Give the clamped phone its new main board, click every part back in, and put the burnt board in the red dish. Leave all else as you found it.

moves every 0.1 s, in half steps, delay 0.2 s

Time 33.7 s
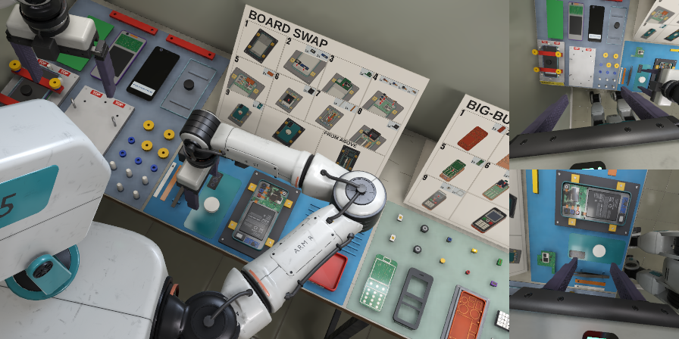C565 R490784365500600501458500409079e555710327 L425721391500600500598500481128e356666365

R593510457
R591516458
R573522466
R551526476
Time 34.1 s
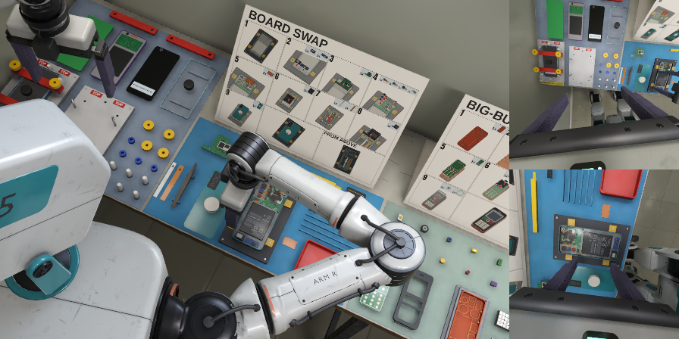C565 R511787356499600500458500409079e566711305 L425721391500600500598500481128e356666365

R525526488
R508524498
R500518500
R500510500
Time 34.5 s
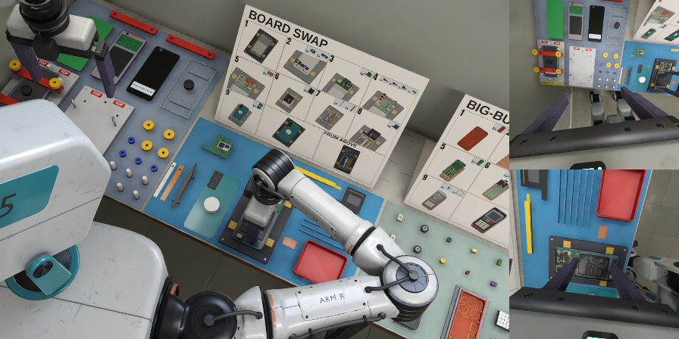C565 R517792352500600500458500409079e568713298 L425721391500600500598500481128e356666365

R500504500
hold
R500502500500500500460
R500502500500500500460
R500502500500500500460
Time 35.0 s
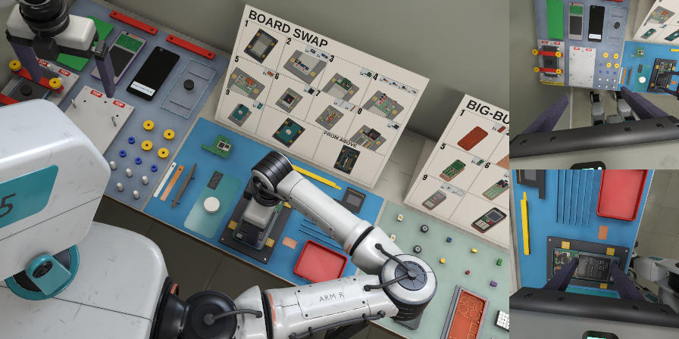C565 R517793352500600500458500409079e568713298 L425721391500600500598500481128e356666365

hold
R501502502502500499490
R501502502502500499490
R501502502502500499490
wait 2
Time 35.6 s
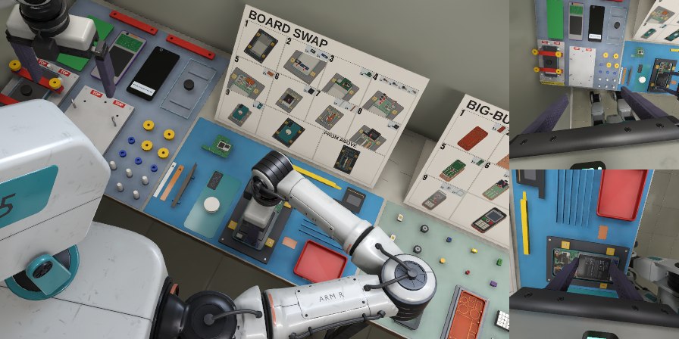C565 R517793352500600500458500409075e568713298 L425721391500600500598500481128e356666365

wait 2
R501496502
R501490502
R500486500
R498482504
R495480524
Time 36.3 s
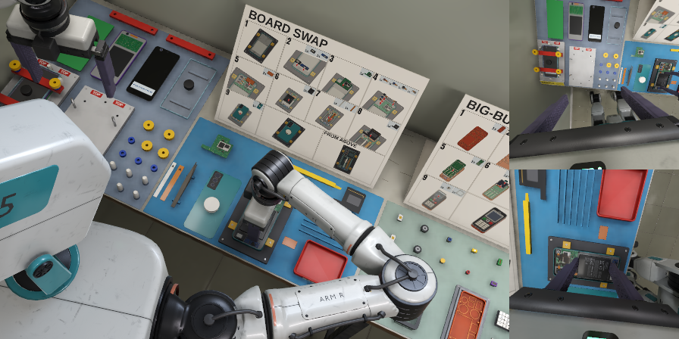C565 R517791352500600500458500409075e568713298 L425721391500600500598500481128e356666365

R492480546
R488484569e482486561
R485490587
R483496597
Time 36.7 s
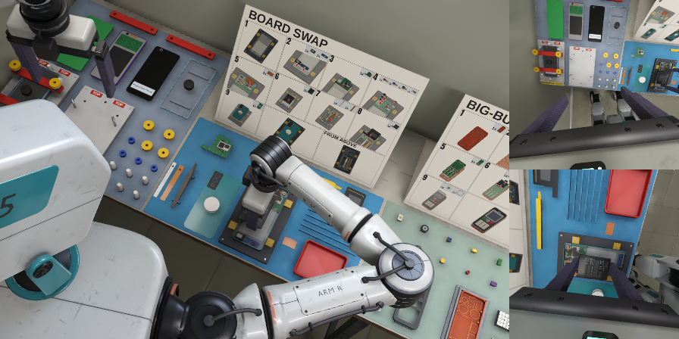C565 R516787362500600500458500409075e565711306 L425721391500600500598500481128e356666365

R481502596
R482508595
R484514589
R488520571
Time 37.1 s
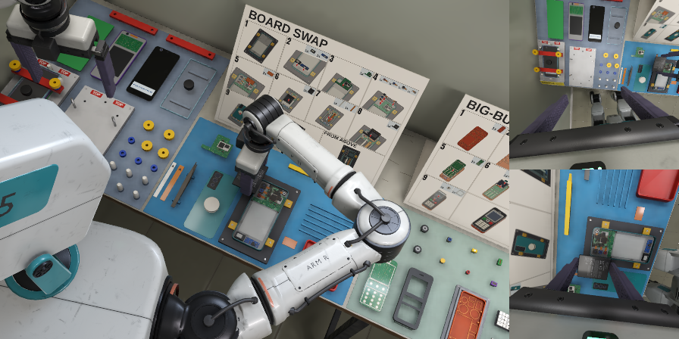C565 R512788383500600499458499409075e557711324 L425721391500600500598500481128e356665365

R492526551
R496528525
R499526507
R501518502
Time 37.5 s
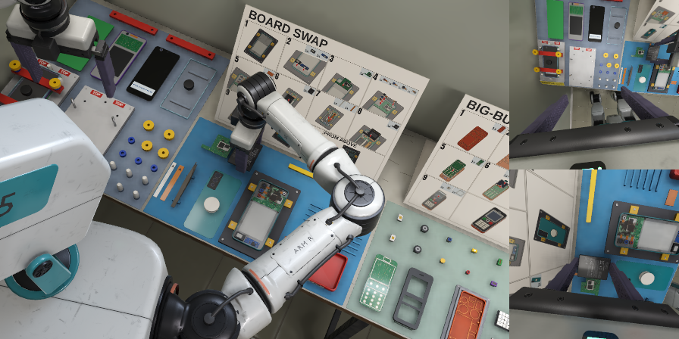C565 R510793394500600499458500409075e550714333 L425721392500600500598500481128e356665365

R502512499
hold
R500504500500500500510
R500502500500500500506
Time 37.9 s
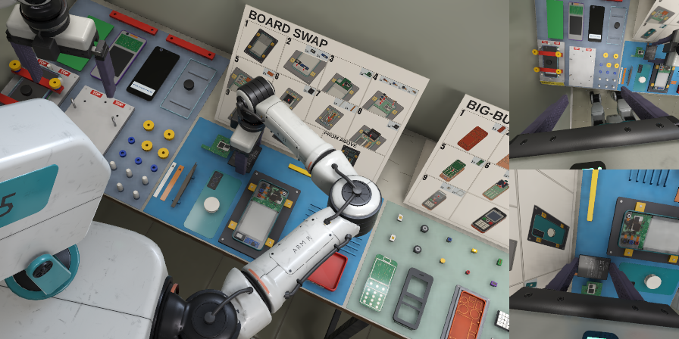C565 R510796395500600500458500409075e550715333 L425721391500600500598500481128e356665365

hold
hold
hold
hold
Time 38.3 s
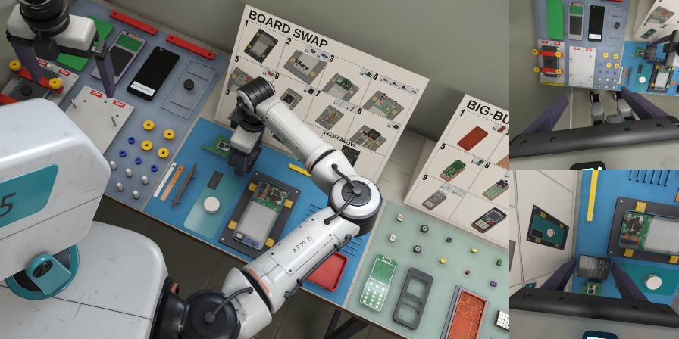C565 R510796395500600500458500409081e550715333 L425721391500600500598500481128e356666365

hold
hold
R500480500e502484499
R501462497499500498460
R511462482495500491460
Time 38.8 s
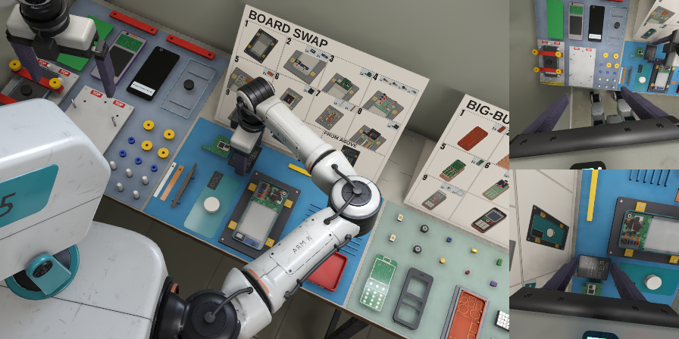C565 R510794395500600500458500409081e550714332 L425721392500600500598500481128e356666365

R522470462490500483460
R535478441488500475500
R544484424486500471460
R550492419486502471500
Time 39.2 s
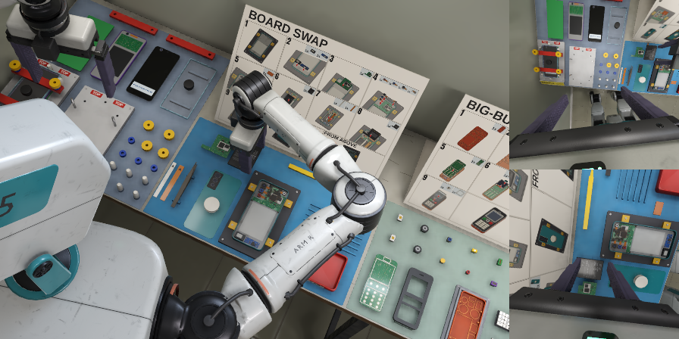C565 R515787387512599494458500409042e551709331 L425721392500600500598500481128e356666365

R547502421486502471500
R537512435487500473500
R527518455489500476500
R514520476492500486500
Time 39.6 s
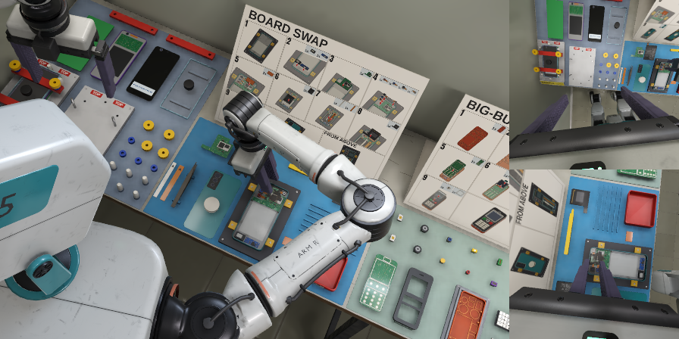C565 R524787370533593485458501409024e554708328 L425721391500600500598500481128e356666365

R503522494
R500518500
R500512500
R500506500
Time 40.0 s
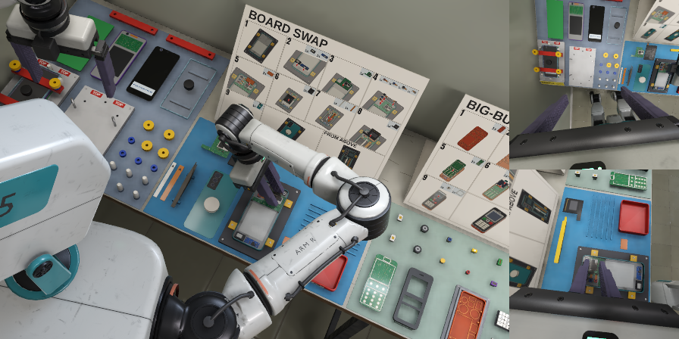C565 R526792367538591482458500409024e553710330 L425721391500600500598500481128e356666365

hold
R500502500500500500476
hold
hold
hold
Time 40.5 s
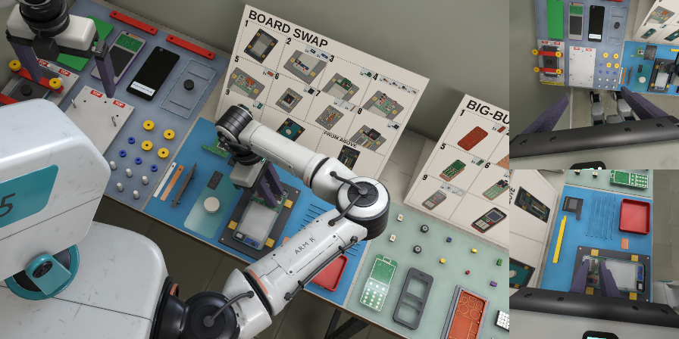C565 R526792367539590482458500409023e553710330 L425721391500600500598500481128e356666365

hold
hold
R500498500497500502500
R500496500493500504500
R500494500493500504500
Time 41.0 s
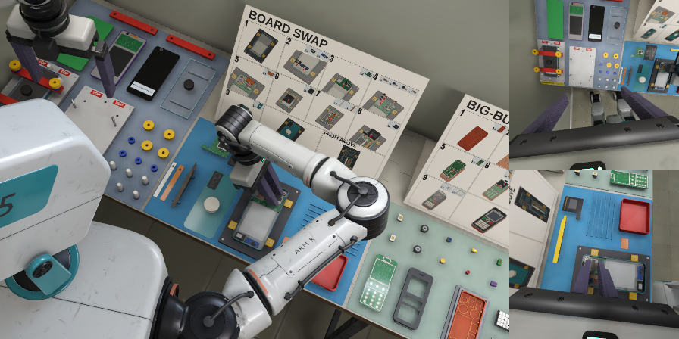C565 R526792367538591481458499409018e553710330 L425721391500600500598500481128e356666365

R500494500
hold
hold
hold
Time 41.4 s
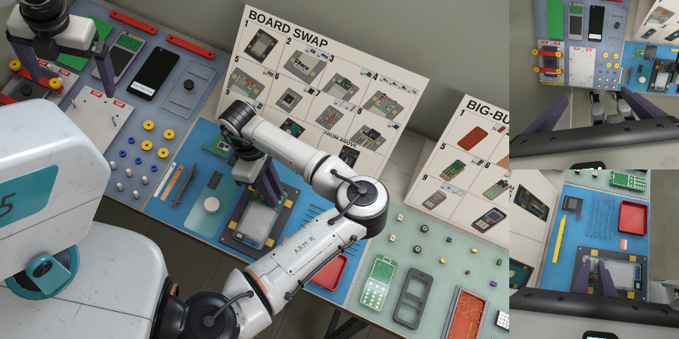C565 R526791367536591478458495410018e552710330 L425721391500600500598500481128e356666365

hold
hold
hold
R500502500
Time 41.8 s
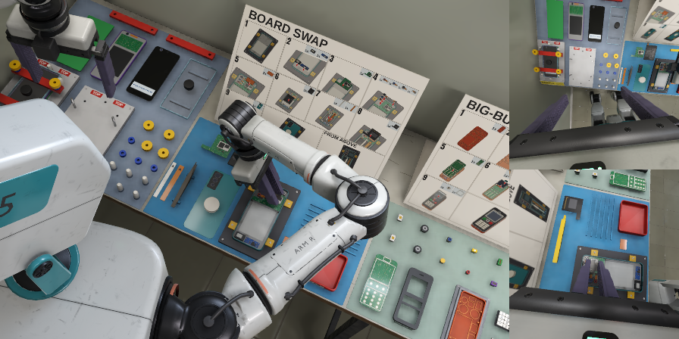C565 R526791367536591478458495410018e552710330 L425721391500600500598500481128e356666365

R500506500
R500506500502500499500
R501502502
R501502502503500498500
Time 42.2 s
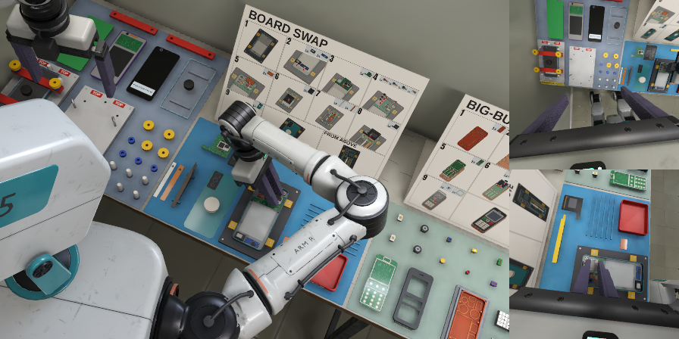C565 R526792367537591479458496410018e552710330 L425721391500600500598500481128e356666365

R500502500507500496510
R500502500506500499506
hold
hold
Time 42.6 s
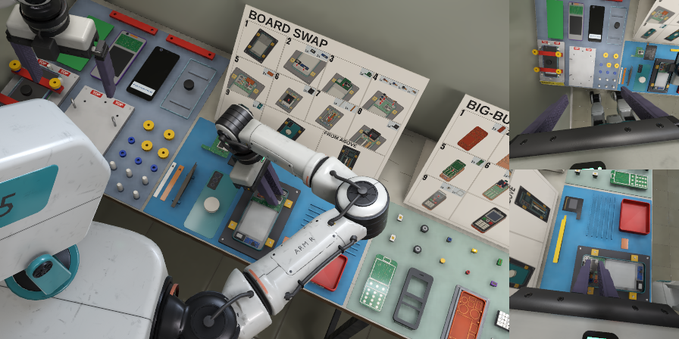C565 R526792367538591482458500409018e553710330 L425721391500600500598500481128e356666365

hold
hold
hold
R499494498e498488501
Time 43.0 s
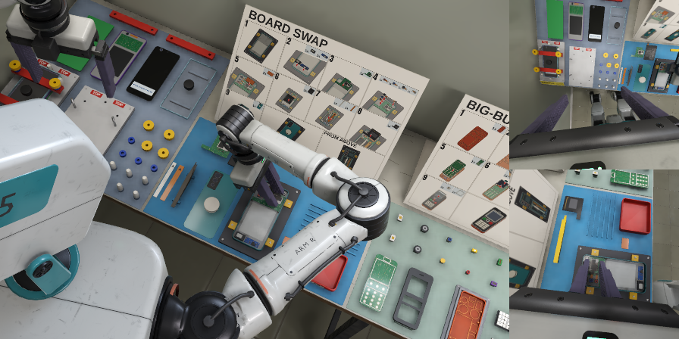C565 R526792367538591482457500409024e553710329 L425721391500600500598500481128e356666365

R496486498502500499487e498486501
R486484496510500494500
R480490493518500492500
R485496494513500495500
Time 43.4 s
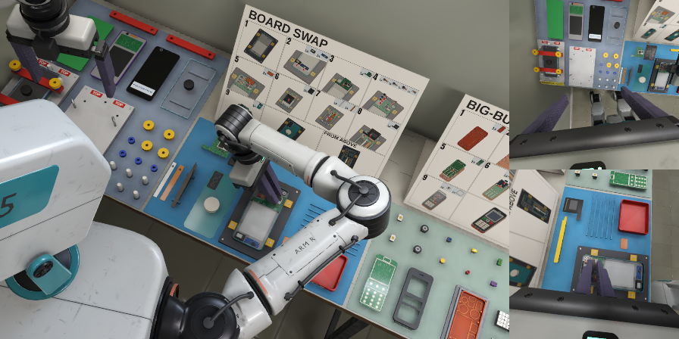C565 R525790367540591485458504410010e553708330 L425721391500600500598500481128e356666365

hold
hold
R498506501500494500500
R495510503499488498500
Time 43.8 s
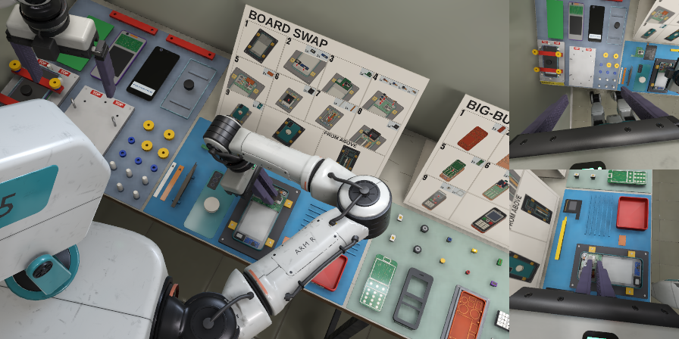C565 R523790366542590491458510410010e553708329 L425721391500600500598500481128e356666365

R497512502
R498510501500496500500
R500506500
hold
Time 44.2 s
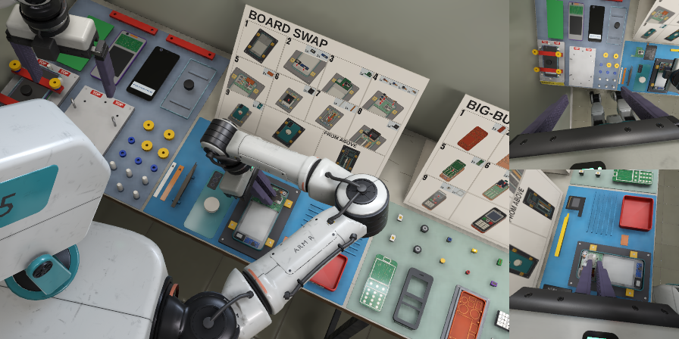C565 R522792367543590493463510408010e552709330 L425721392500600500598500481128e356666365

hold
R500500500500502500497
hold
R500500500500500500500
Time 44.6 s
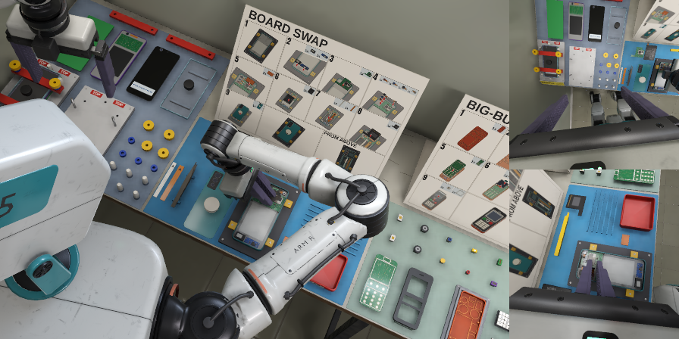C565 R522792366543590493463510408010e552709330 L425721391500600500598500481128e356666365

hold
hold
hold
hold
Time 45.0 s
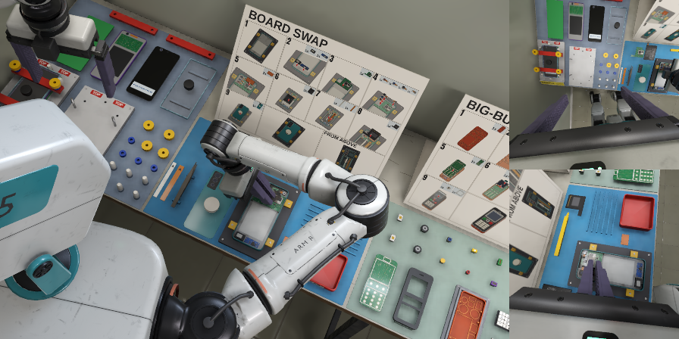C565 R522792366543590493463511408006e552709330 L425721391500600500598500481128e356666365

hold
R500496500
R500492500
R500486500
R499482498
R493484483500502500500
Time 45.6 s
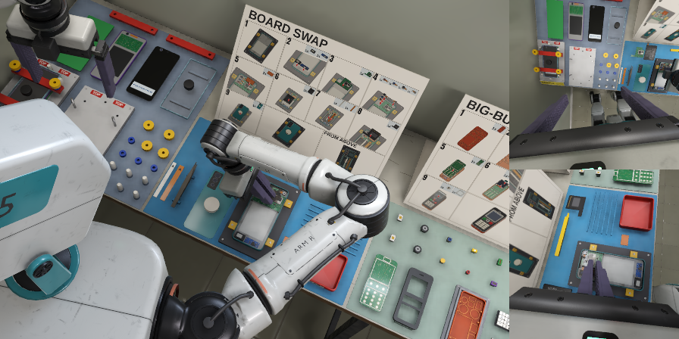C565 R522791366543590493463511408006e553708330 L425721391500600500598500481128e356666365

R486488467500504500500
R478492453500506500500
R473500444500506500500
R478510448
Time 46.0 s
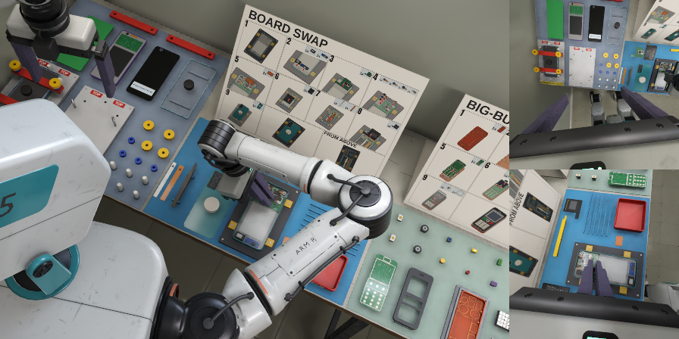C565 R520787361543590492461511408006e553707329 L425721391500600500598500481128e356666365

R484518463498504501500
R492518482
R497516495
R499512498
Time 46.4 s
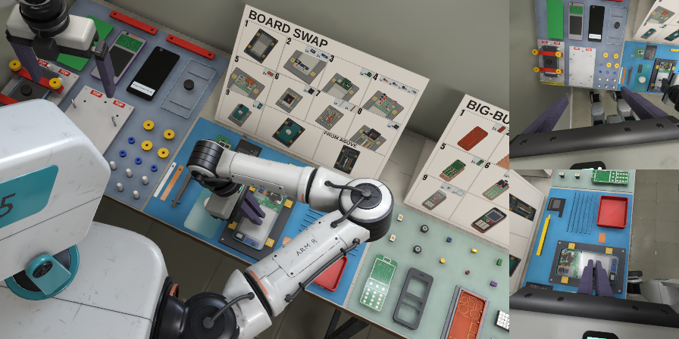C565 R516790352542590491458510410006e553710329 L425721391500600500598500481128e356666365

R500506500
R500504500
R500502500500500500506
hold
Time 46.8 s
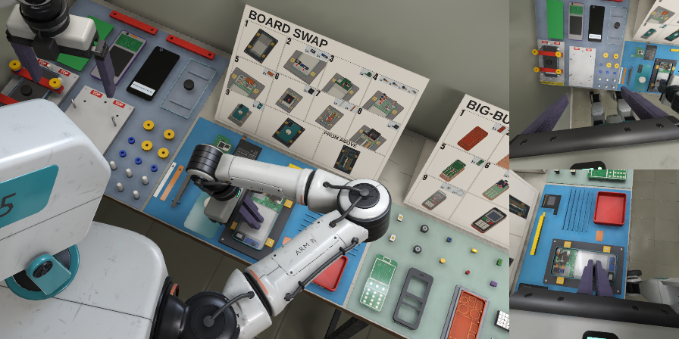C565 R516792352542590491458510410006e553710329 L425721391500600500598500481128e356666365

hold
hold
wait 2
R500488500
R502476503500500500512
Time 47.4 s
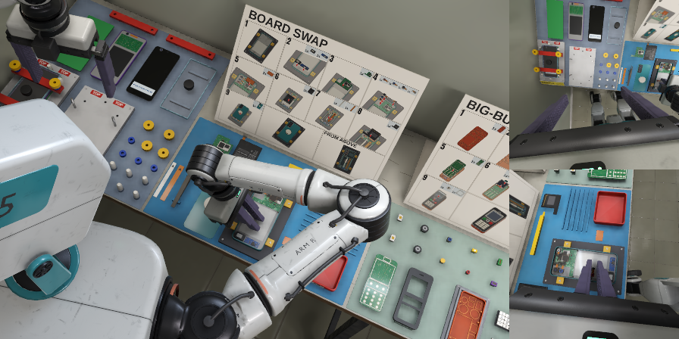C565 R516792351542590491458510410012e553710329 L425721391500600500598500481128e356666365

R512476516497500502500
R523482533494500501500e501482497
R536492551492500502500
R542500561490500503500
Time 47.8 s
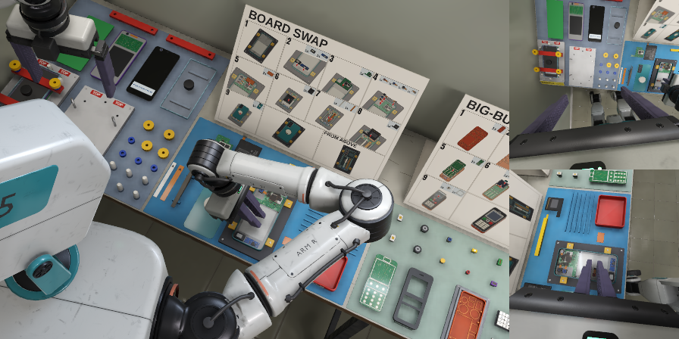C565 R517788354541590489458508410018e554707328 L425721391500600500598500481128e356666365

R537508553491500505500
R526516538493500504500
R514520520
R503518505
